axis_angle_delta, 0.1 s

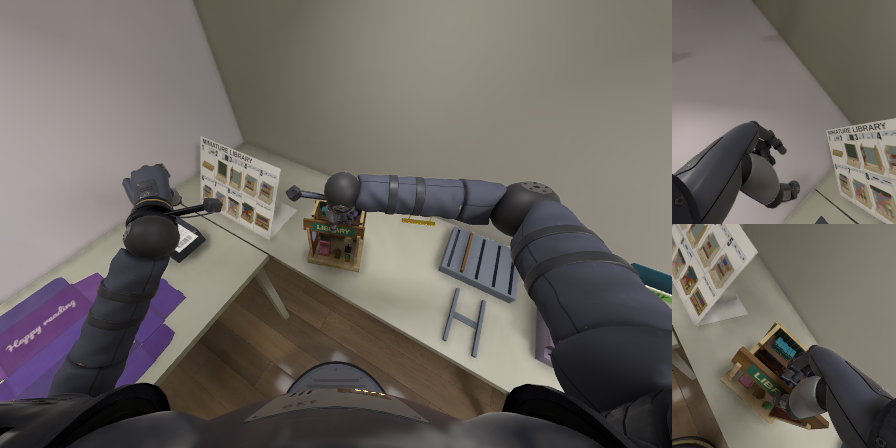R 514 8 210, -16 5 -99, 99 -4 -16, 4, tips 15 35 125, 21 55 125, 5 54 125, -13 52 122, -28 52 109. L 528 399 350, 62 35 -70, -61 -35 -71, 28, tips 14 -18 124, 15 -76 126, 6 -44 74, -10 -40 66, -21 -39 60. Base. Head 0 52. Camera 125 1 723, 61 0 -79, 0 -100 0

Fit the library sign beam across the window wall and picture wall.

right position: 0.2 0.0 -0.1; rotation: -0.18 -0.98 0.00 1.5; gripper: 0.0; thumb: 0.0 1.5 -0.5; index: -0.1 -1.0 -0.4; middle: 0.0 -0.2 -0.1; ring: 0.0 -0.2 -0.1; little: 0.0 0.0 0.0
left position: 0.0 0.0 0.0; gripper: 2.7; thumb: 0.0 0.0 0.0; index: 0.0 0.0 0.0; middle: 0.0 0.0 0.0; ring: 0.0 0.0 0.0; little: 0.0 0.0 0.0
base: 0.0 0.0 0.0
